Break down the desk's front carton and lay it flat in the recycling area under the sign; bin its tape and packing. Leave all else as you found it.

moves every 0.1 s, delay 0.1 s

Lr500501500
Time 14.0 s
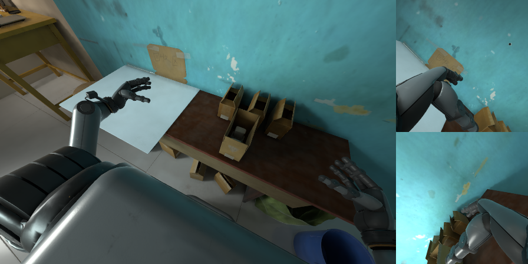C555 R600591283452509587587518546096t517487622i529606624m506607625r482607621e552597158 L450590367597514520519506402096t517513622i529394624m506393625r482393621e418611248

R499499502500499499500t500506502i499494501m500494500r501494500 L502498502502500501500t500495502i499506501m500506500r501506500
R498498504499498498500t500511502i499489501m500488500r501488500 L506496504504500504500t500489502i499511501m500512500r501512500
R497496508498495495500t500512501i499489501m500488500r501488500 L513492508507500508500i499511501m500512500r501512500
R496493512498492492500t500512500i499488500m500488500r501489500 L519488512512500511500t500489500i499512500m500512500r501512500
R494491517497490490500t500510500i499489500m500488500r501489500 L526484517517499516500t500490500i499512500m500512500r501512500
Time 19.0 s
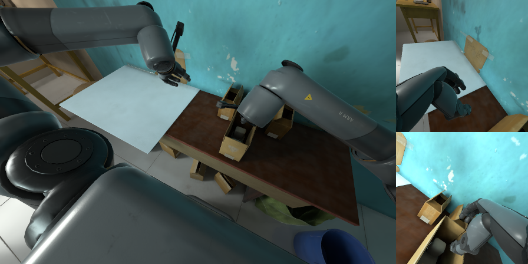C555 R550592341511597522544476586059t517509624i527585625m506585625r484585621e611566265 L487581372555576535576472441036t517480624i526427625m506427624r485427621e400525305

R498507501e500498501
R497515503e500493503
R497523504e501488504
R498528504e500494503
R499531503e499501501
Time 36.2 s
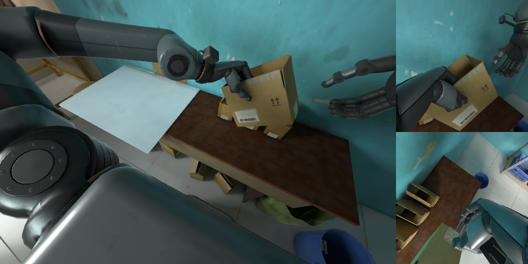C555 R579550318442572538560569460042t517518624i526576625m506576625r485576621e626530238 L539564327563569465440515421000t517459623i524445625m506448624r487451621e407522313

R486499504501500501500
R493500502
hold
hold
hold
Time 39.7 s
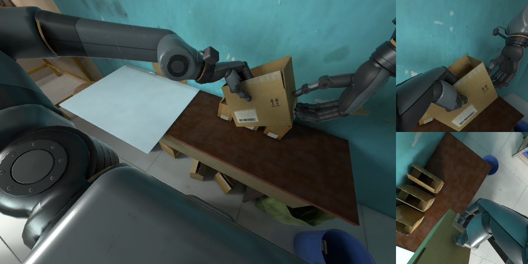C555 R571559321433561542548579462023t517526624i525566625m506566625r486566621e628537236 L539564327563569465440515421000t517459623i524445624m506447624r487450620e407522313

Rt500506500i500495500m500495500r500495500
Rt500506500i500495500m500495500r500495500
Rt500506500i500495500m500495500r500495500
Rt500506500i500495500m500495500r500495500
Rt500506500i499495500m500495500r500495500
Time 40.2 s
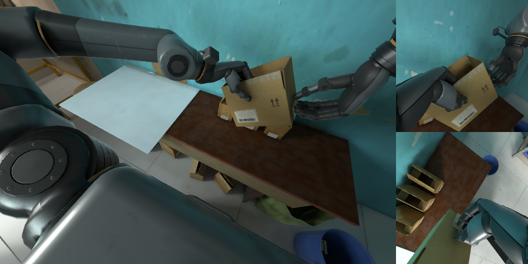C555 R571559321433561542548579462008t517534624i525559625m506558625r486558621e628537236 L539564327563569465440515421000t517459623i524445624m506447624r487450620e407522313

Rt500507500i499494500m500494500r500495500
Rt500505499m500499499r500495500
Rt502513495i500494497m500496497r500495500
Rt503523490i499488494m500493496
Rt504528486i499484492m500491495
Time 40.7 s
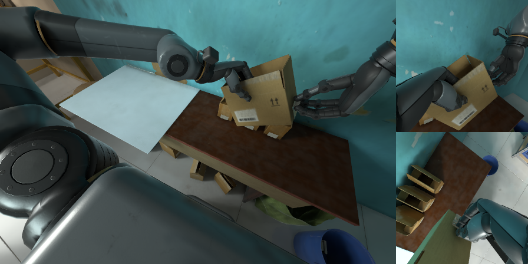C555 R572560321433561542548579462000t517541623i524555625m506555624r487551621e628537236 L539564327563569465440515421000t517459623i524445624m506447624r487450620e407522313

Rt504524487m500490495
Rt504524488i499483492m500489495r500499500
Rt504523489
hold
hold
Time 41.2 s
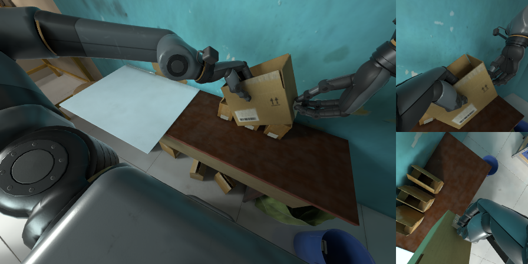C555 R572560321433561542548579462000t516543622i524554624m506555624r487549621e628537236 L539564327563569465440515421000t516459623i524445624m506447624r487450620e407522313

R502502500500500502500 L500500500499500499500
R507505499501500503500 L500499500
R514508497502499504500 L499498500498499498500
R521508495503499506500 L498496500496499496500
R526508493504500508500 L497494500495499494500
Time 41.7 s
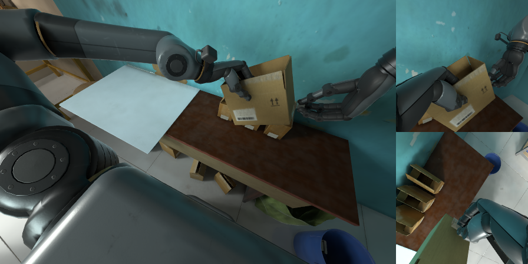C555 R576562320429557542544582464000t516543622i524554624m506555624r487549621e629539232 L538564327565567464441514420000t517459623i524444624m506447624r487451620e407522312

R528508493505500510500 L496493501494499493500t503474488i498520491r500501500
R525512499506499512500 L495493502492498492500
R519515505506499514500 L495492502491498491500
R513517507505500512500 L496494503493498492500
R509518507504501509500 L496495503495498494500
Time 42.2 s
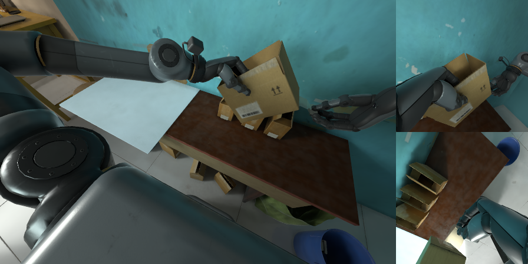C555 R588567320419536545526593473000t515543622i524553624m506555625r487549621e630543219 L536559328575552459446511417000t517459623i524445625m506447624r487450621e402527308

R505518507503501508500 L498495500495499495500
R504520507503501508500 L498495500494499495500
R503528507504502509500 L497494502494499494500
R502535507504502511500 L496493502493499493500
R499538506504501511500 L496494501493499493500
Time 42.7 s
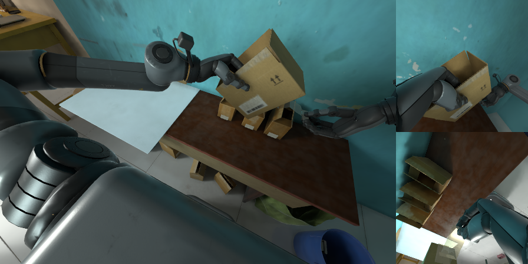C555 R590581325414516548507598480000t515543622i524553624m506556625r487549621e630554217 L534555329581538456450507414000t516459623i524445624m506447624r487449621e398537306

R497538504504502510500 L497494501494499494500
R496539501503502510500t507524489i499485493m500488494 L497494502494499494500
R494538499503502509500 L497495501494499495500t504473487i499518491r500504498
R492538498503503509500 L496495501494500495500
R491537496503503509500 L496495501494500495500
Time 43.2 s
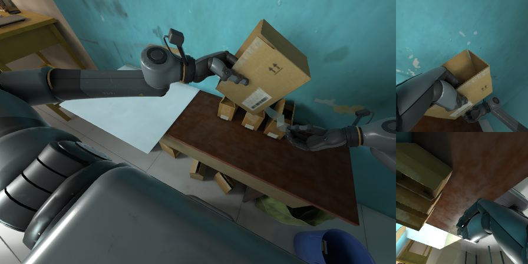C555 R588602326414497551488598486000t516543622i524553624m506555625r487549621e627569215 L533552330585524454452503412000t516460623i524446624m506447624r487449621e396546305

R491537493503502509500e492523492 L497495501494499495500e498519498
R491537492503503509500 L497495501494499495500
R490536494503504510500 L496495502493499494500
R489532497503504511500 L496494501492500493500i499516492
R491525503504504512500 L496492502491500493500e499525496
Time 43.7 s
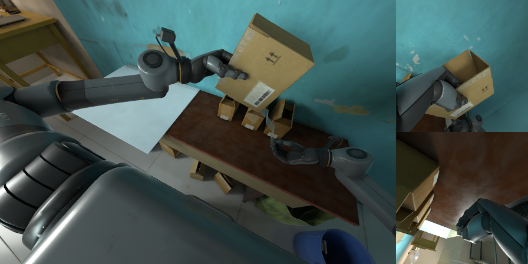C555 R583620323419478554469595493000t516543623i524553624m506555624r487549621e621583212 L531548331588509453454497411000t516460623i524447624m506447624r487448621e395556303

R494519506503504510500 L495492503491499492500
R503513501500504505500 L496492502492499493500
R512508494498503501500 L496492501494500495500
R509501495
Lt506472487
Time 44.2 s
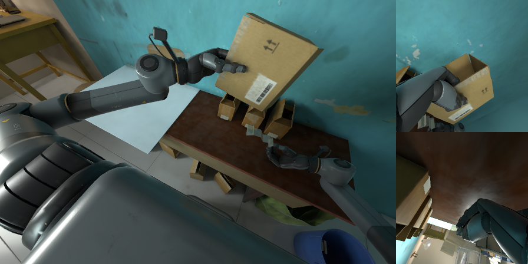C555 R584626323425469558460591497000t516542623i524553624m506553624r487549621e618589211 L529545331589495454454491412000t515460623i524446624m506447624r487449621e395565301

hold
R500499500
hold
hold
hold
